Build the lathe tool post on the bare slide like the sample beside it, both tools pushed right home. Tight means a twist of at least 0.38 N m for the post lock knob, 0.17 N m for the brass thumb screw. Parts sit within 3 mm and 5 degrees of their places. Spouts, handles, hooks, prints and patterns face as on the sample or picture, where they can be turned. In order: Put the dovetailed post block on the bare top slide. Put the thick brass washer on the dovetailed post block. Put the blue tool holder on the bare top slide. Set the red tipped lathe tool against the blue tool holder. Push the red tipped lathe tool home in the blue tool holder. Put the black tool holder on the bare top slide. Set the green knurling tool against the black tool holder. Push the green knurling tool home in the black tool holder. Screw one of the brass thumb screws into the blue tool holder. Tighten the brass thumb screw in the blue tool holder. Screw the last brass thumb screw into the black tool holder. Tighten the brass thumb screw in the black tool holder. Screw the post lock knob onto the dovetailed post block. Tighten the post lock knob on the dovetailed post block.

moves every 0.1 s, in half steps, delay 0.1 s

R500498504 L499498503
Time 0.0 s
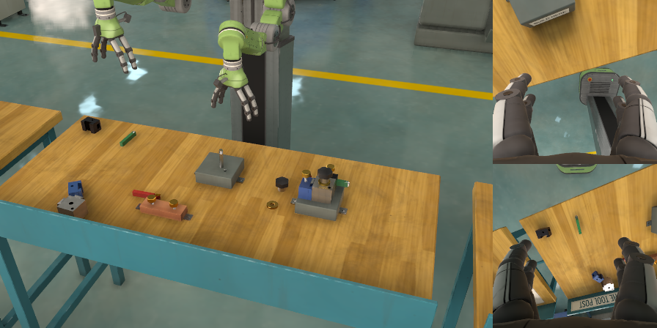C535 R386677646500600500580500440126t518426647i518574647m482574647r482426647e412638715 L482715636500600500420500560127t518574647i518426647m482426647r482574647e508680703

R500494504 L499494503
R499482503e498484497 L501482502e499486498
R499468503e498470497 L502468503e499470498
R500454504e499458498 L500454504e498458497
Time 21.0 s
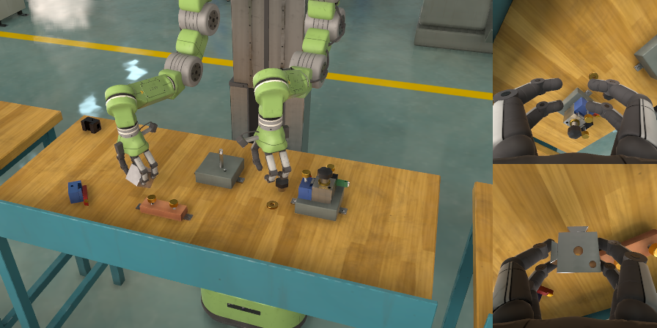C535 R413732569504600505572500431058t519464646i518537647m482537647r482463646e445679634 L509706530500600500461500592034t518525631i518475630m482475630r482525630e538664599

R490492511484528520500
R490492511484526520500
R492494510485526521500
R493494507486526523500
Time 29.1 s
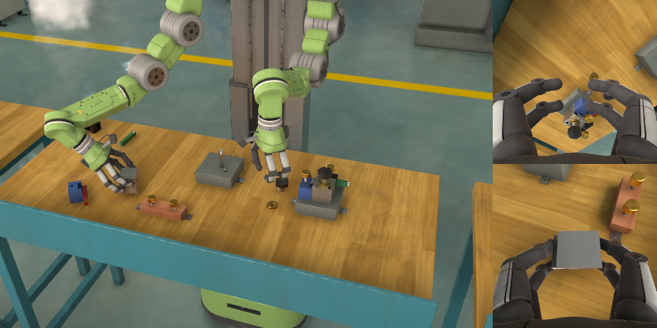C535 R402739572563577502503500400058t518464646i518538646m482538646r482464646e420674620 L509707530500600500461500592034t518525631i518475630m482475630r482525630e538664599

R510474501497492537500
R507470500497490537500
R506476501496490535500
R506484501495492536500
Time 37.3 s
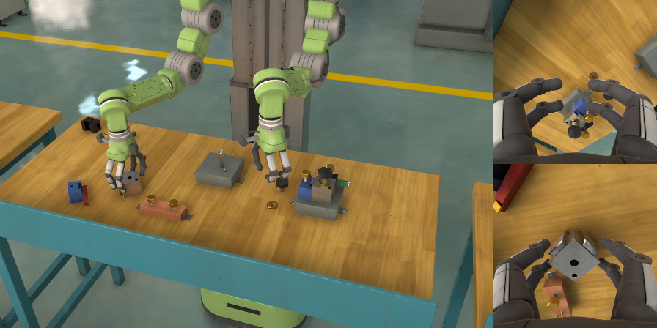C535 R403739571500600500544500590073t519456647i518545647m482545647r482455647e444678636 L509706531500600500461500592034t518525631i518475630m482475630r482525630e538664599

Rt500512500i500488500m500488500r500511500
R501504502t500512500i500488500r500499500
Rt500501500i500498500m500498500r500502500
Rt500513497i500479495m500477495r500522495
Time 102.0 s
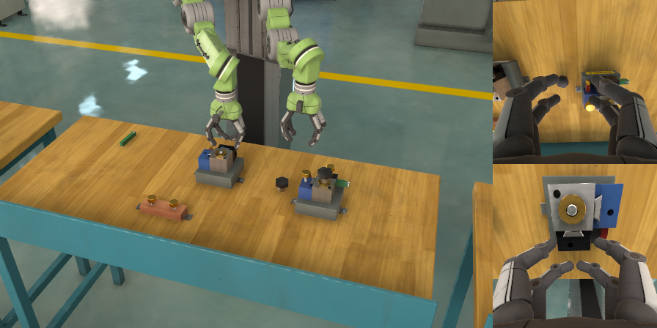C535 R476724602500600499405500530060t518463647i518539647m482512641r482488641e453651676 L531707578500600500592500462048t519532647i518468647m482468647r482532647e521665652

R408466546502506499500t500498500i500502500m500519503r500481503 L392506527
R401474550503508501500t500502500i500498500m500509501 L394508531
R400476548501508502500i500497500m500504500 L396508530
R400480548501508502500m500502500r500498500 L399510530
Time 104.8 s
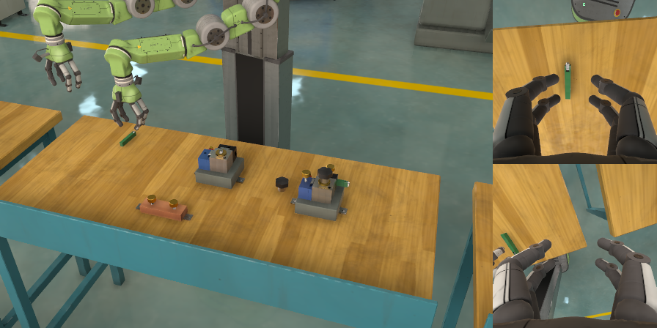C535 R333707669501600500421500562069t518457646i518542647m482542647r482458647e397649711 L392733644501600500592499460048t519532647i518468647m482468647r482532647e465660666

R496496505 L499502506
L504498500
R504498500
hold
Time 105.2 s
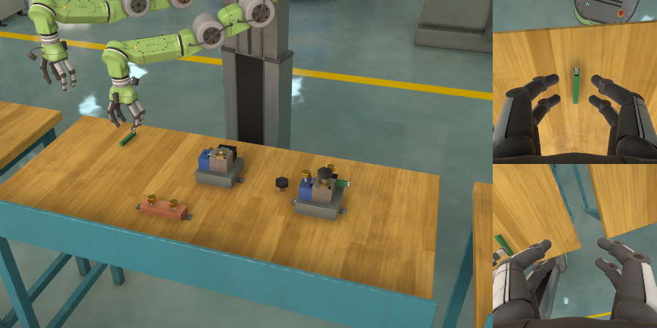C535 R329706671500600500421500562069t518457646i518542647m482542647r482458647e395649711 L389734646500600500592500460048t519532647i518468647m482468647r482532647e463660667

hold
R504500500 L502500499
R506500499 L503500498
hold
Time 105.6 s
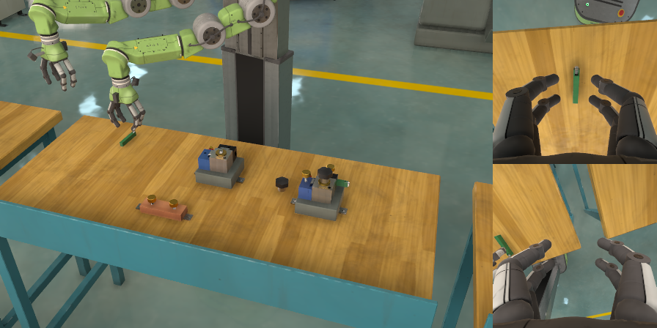C535 R329707671500600500421500562069t518457646i518542647m482542647r482458647e395649711 L389735646500600500592500460048t519532647i518468647m482468647r482532647e463660666

hold
hold
R503498501
L503504501t500494500i500505500m500505500r500495500
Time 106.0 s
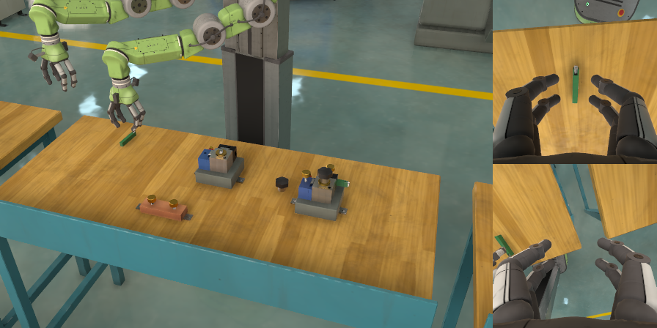C535 R330707670500600500421500562069t518457646i518542647m482542647r482458647e395649711 L390735646500600500592500460048t519532647i518468647m482468647r482532647e463660666

L504518500
L504530500t500494500i500505500m500505500r500495500
L504536500t500495500i500505500m500505500r500495500
L504536500t500499500i500502500m500502500r500498500
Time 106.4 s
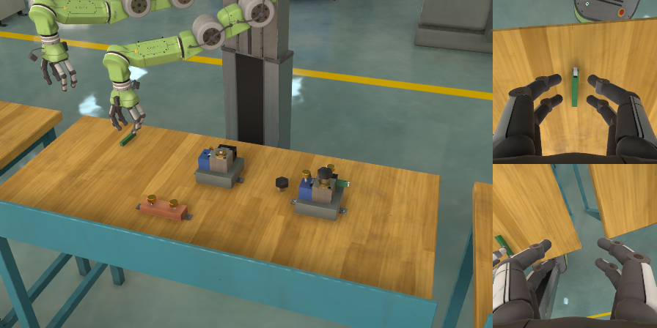C535 R330707670500600500421500562069t518457646i518542647m482542647r482458647e395649711 L390738646500600500592500460039t519526647i518472647m482472647r482528647e463661666

L504532500t500495499i500506499m500506499r500494499
L504522502t500499500i500502500m500502500r500498500
Lt500497499i500503499m500503499r500496499
L503500501t500501500i500500501m500500501r500500501
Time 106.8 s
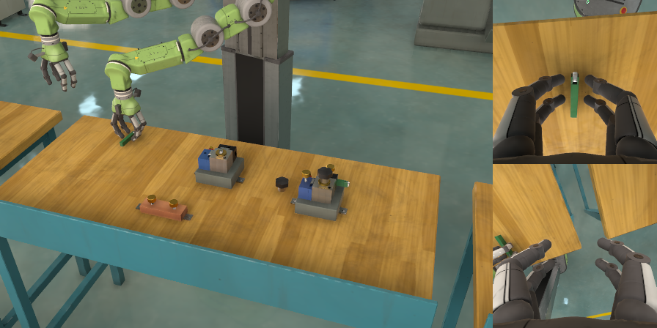C535 R330707670500600500421500562069t518457646i518542647m482542647r482458647e395649711 L390745646500600500592500460029t519521646i518477646m482478646r482523646e462662666

hold
Lr500501500
Lt500496500i500505500m500505500r500495500
Li500506499m500506499r500494499
Lt500495500i500506500m500506500r500495500
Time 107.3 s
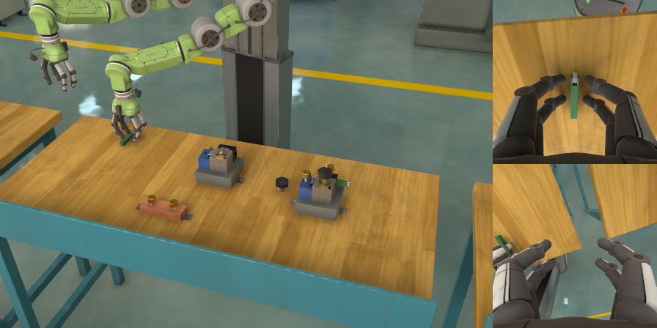C535 R330707670500600500421500562069t518457646i518542647m482542647r482458647e395649711 L390746646500600500592500460025t519520646i518479647m482480647r482520647e462662666

Lt500496500i500506500m500505500r500495500
Lt500496500i500505500m500505500r500495500
L503500501t500496500i500506500m500506500r500495500
Lt500496500i500505500m500505500r500495500
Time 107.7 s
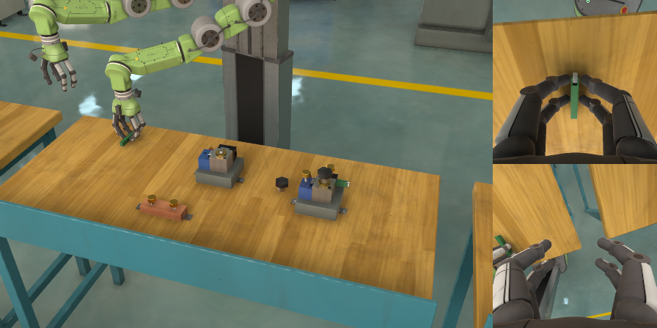C535 R330707670500600500421500562069t518457646i518542647m482542647r482458647e395649711 L390746646500600500592500460014t519515646i518485647m482485647r482515647e462662666

L503498501t500496500m500501500r500496500
Lt500490495i500516492m500516492r500483492
Lt500479489i500532481m500532481r500468481
Lt500476486i500535477m500536477r500466478
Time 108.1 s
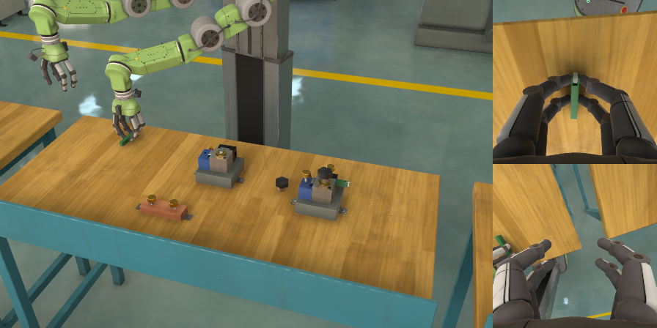C535 R330707670500600500421500562069t518457646i518542647m482542647r482458647e395649711 L390746646500600500592500460007t519512646i518489647m482488646r482511646e462662666

L503498501t500478488i500533479m500534479r500468480
hold
Lt500478488i500533479r500467480
Lr500467479
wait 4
L504496502
hold
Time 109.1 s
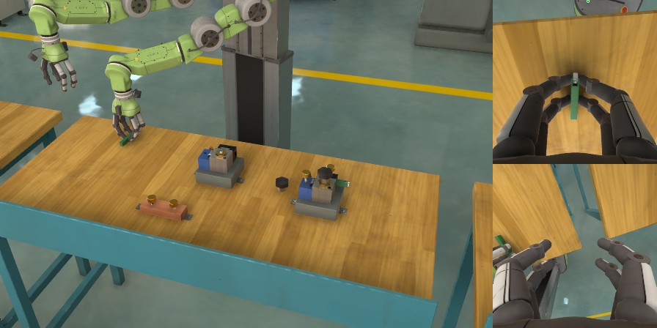C535 R330707670500600500421500562069t518457646i518542647m482542647r482458647e395649711 L390746646500600500592500460006t519511646i518490646m482489646r482511646e462662666

hold
hold
R518504487500498500500t500505500i500495500m500496500r500504500 L504476500500504500500
R535512473500492500500t500509499i500487498m500487498r500513498 L508454497500508500500
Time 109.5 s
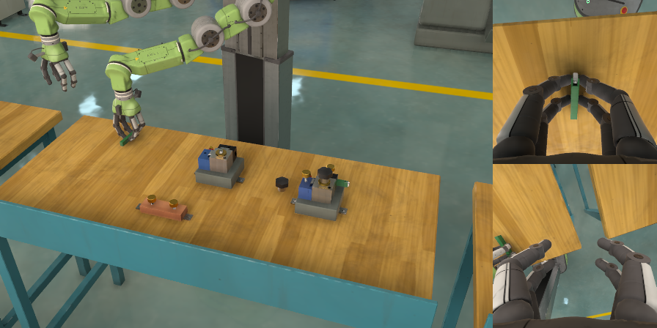C535 R330707670500600500421500562068t518457646i518542647m482542647r482458647e395649711 L390746646500600500592500460006t519511646i518490646m482489646r482511646e462662666

R553522457500480500500t500502500i500498500m500498500r500502500 L522432491498518501500
R568528446498470501500t500507499i500491499m500491499r500509499 L543424482500526500500
R577532438498464501500t500499501i500503501m500503501r500497501 L566426473500530500500
R582536435500462500500 L581436463500532500500
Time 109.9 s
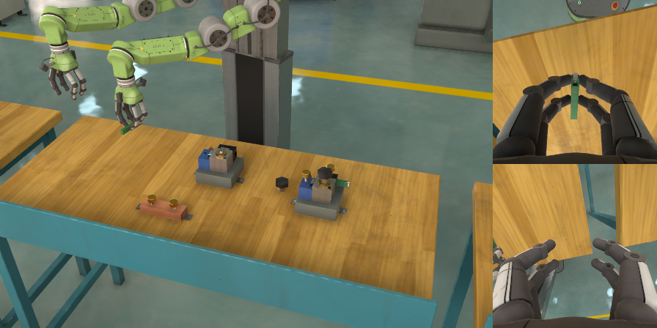C535 R339711662500600500414500551055t518464646i518535646m482535646r482465646e401652709 L394734644500600500586500449006t519511646i518490646m482489646r482511646e468662666

R579538434500462500500 L592450459499532498500
R577538435499462498500 L594460455501532497500
R574538437497464499500r500499500 L596468454501534497500
R568538443498468501500m500501500e514508489 L597474456501534497500e559516501
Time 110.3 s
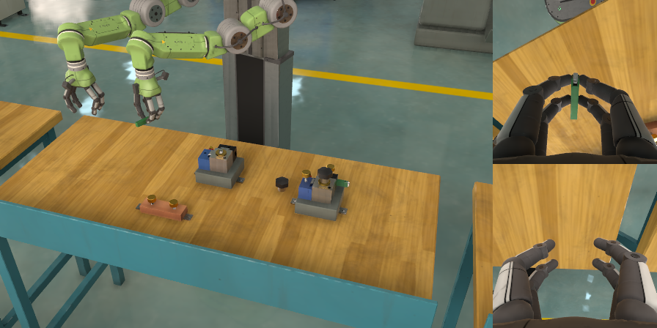C535 R357721646500600501402500522058t518463647i518537647m482537647r482463647e407655705 L414721634499600500570501429006t519511646i518490646m482489646r482511646e483665666

R555532456498478501500e516510480 L600478456499532498500e531510500
R540524470499488498500 L601482453500532500500
R523514483 L601484453500532500500
L602488455499532498500
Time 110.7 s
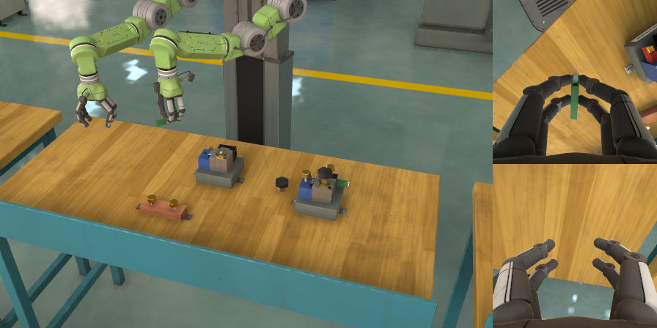C535 R368727637500600501400500507058t518463647i518537647m482537647r482463647e410658701 L435717624499600500551501414006t519511646i518490646m482489646r482511646e496667668

R501498502498500501500 L601490453499534498500
L601492453499534498500
L601494453499532498500
L602496455499532498500
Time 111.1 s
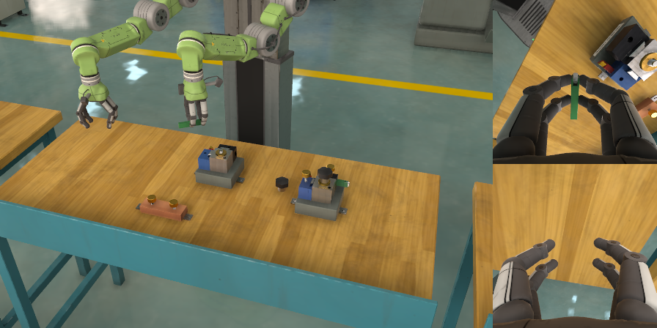C535 R368727637500600500400500507058t518463647i518537647m482537647r482463647e411658701 L455715614499600500529500404006t519511646i518490646m482489646r482511646e506669670

L602498452499532498500
L601500453499532498500
L601504453499532498500
L601508453499534498500
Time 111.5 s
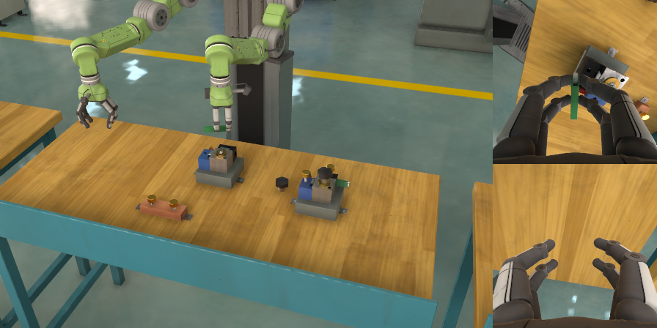C535 R368727637500600500400500507058t518463647i518537647m482537647r482463647e411658701 L476715604499600500506500400006t519511646i518490646m482489646r482511646e511671670

L599516455499534498500
L594528458499532498500
L578550466499530498500
L555566475499528498500
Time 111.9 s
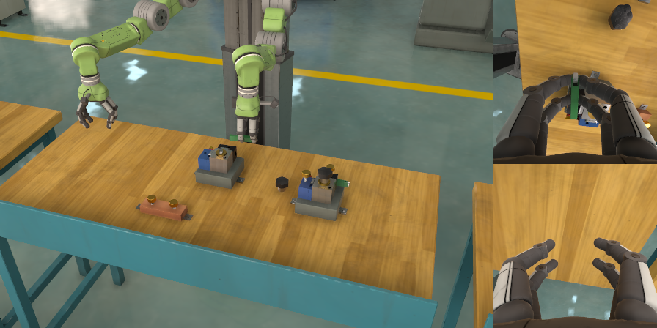C535 R368727637500600500400500507058t518463647i518537647m482537647r482463647e411658701 L496720594499600501483500402006t519511646i518490646m482489646r482511646e513675667

L530566488499518498500
L511552498497508499500
L501530502
hold
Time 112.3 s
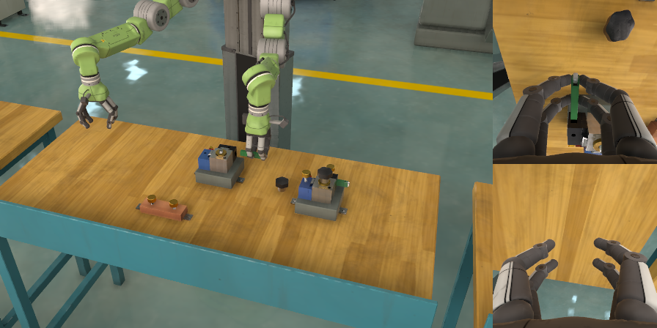C535 R368727636500600500400500507058t518463647i518537647m482537647r482463647e411658701 L502732592500600501472501404006t519511646i518490646m482489646r482511646e514680667

hold
hold
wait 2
L499500503
R500498504 L498500504
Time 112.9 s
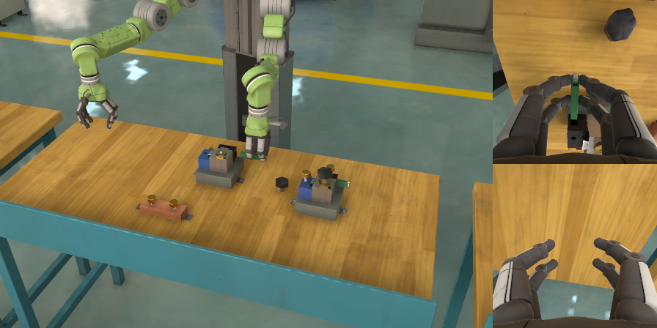C535 R368727636500600500400500507058t518463647i518537647m482537647r482463647e411658701 L502733592500600500472500404006t519511646i518490646m482489646r482511646e514681667

hold
hold
hold
L492498503
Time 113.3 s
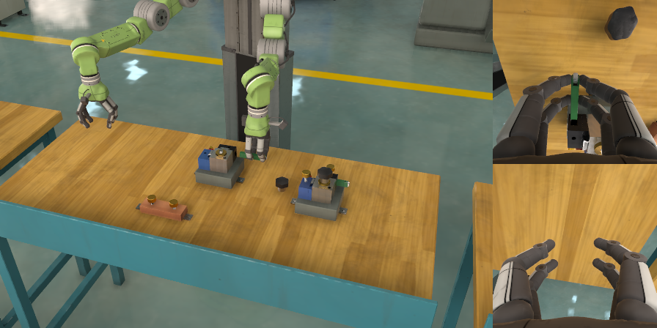C535 R368727637500600500400500507058t518463647i518537647m482537647r482463647e411658701 L501733592500600500472500404006t519511646i518490646m482489646r482511646e514681667

L484498505
L478498507
L479498508
L479498508
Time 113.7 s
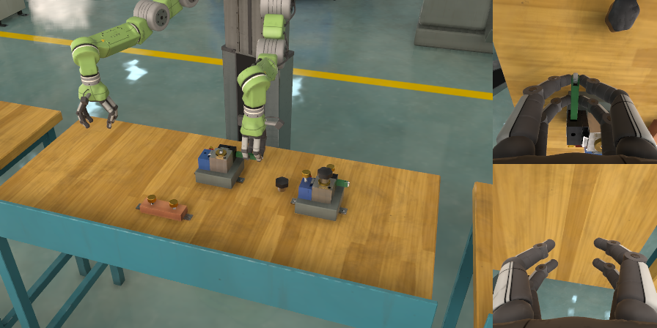C535 R368727637500600500400500507058t518463647i518537647m482537647r482463647e411658701 L499733592500600500472500404006t519511646i518490646m482489646r482511646e514681667

L482498509
L485498507
L493498504
hold
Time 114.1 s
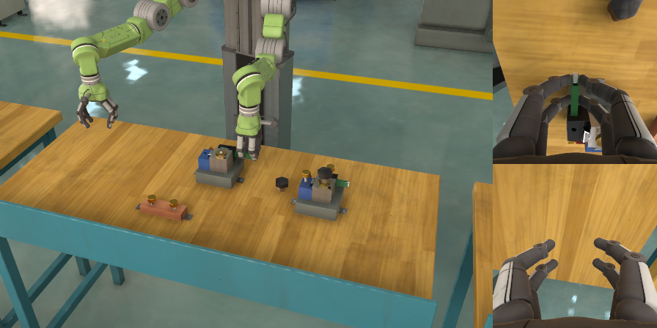C535 R368727637500600500400500507058t518463647i518537647m482537647r482463647e411658701 L495733593500600500472500404006t519511646i518490646m482489646r482511646e513681668

hold
L484498508
L471498511
L478498509
L489498505
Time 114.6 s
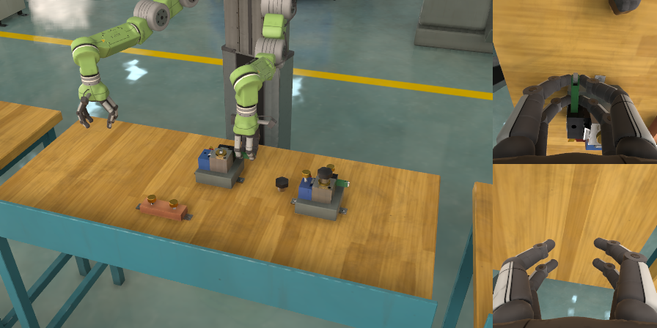C535 R368727637500600500400500507058t518463647i518537647m482537647r482463647e411658701 L493733594500600500472500404006t519511646i518490646m482489646r482511646e513680668

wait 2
Lt500483491i500527485m500527485r500474485
Lt500494497i500510496m500510496r500490496
Lt500501500i500499500m500499500r500501500
Lt500501500m500499500r500501500
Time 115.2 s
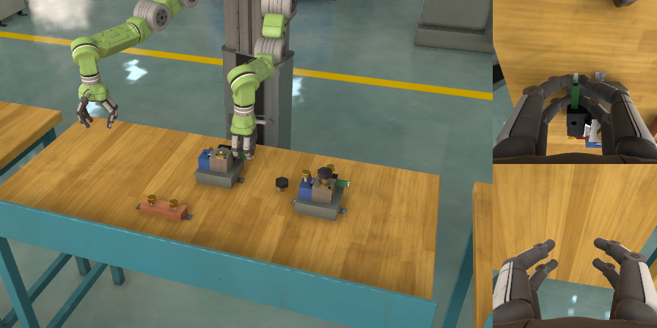C535 R368727637500600500400500507058t518463647i518537647m482537647r482463647e411658701 L491733595500600500472500404009t519513646i518488646m482488646r482512646e513680668

Lt500501500i500499500m500499500r500501500
Lt500502500i500498500m500498500r500501500
Lt500505500i500494500m500495500r500505500
Lt500505500m500495500r500505500
hold
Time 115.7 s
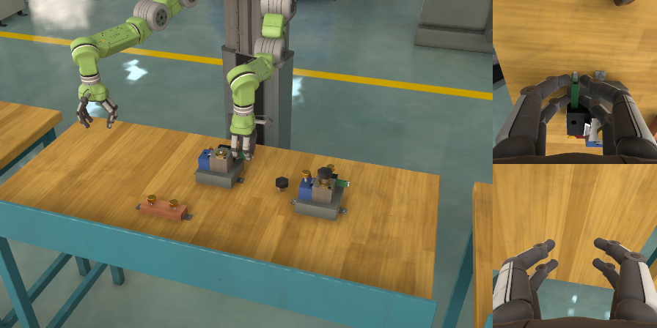C535 R368727637500600500400500507058t518463647i518537647m482537647r482463647e411658701 L491733595500600500472500404015t519516646i518485647m482485647r482514646e513680668

hold
L506498501r500501500
L530498495t500500501
L555500487
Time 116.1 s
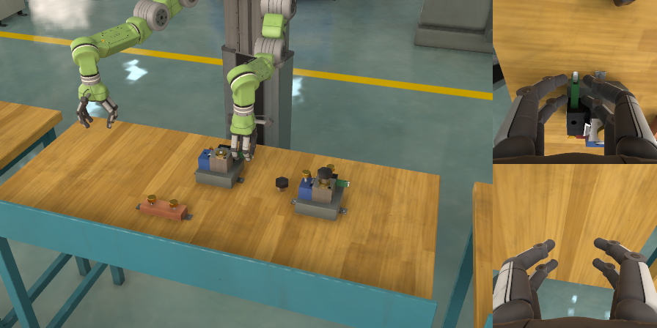C535 R368727637500600500400500507058t518463647i518537647m482537647r482463647e411658701 L491733595500600500472500404022t519519646i518481647m482481647r482518647e513680668

L569500483
L567500482
L551504480
L531508478
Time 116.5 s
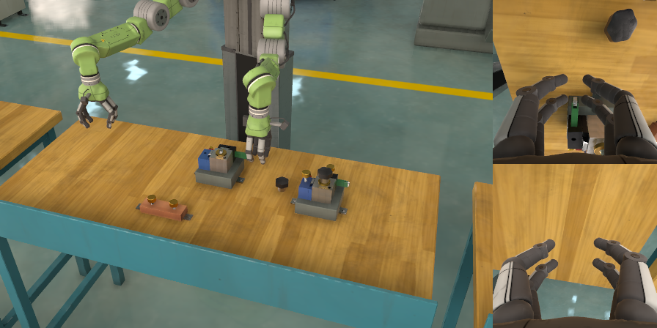C535 R368727637500600500400500507058t518463647i518537647m482537647r482463647e411658701 L502733592499600500472500404022t519519647i518481647m482481647r482519647e515681667

L508506476
L491502475
L478500488
L468500506
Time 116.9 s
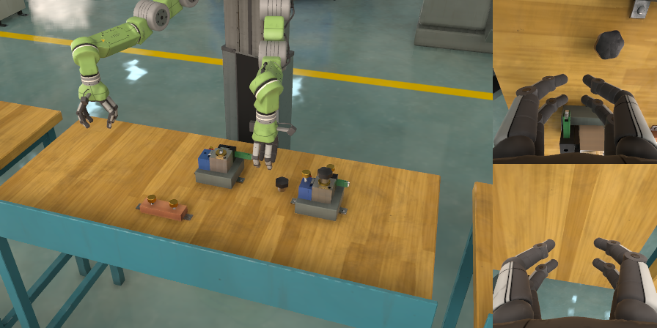C535 R368727637500600500400500507058t518463647i518537647m482537647r482463647e411658701 L507735585500600500472500404022t519519647i518481647m482481647r482519647e515680662

L465498515
L465498515
L463498516
L463498516
